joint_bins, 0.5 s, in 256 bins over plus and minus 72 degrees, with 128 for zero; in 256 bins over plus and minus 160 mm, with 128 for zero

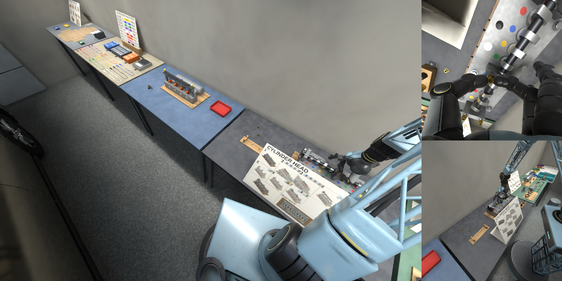R joints 29 35 -4 116 4 30 -42, 555 -315 169, 1 0 -100, 100 9 0, 9, tips 0 -19 157, 30 94 176, 0 14 160, -30 94 176. Torso joints 638. Base. Camera 8 228 939, 54 20 -82, 35 -94 0

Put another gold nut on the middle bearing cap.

124 129 124 128 133 127 136 0 128 128 128 128 128 128 128 128 128 128 128 128 129 128 128 128
